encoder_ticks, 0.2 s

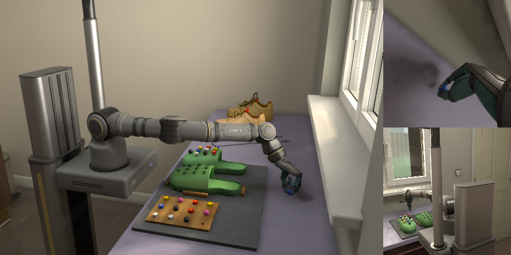R joints 12 87 77 41 -113 64 57, 712 56 35, -1 -9 -100, 94 -34 2, 6, tips 13 25 105, 13 51 105, 6 37 53. Torso joints 540. Base. Camera 677 -998 617, -27 90 -33, 96 28 -1
2182,3038,2923,2518,762,2777,2698,6,13,25,105,13,51,105,6,37,53,540,0,0,2048

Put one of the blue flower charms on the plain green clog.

2293,3052,3001,2665,693,2761,2832,0,14,35,102,14,42,103,6,37,53,541,0,0,2048
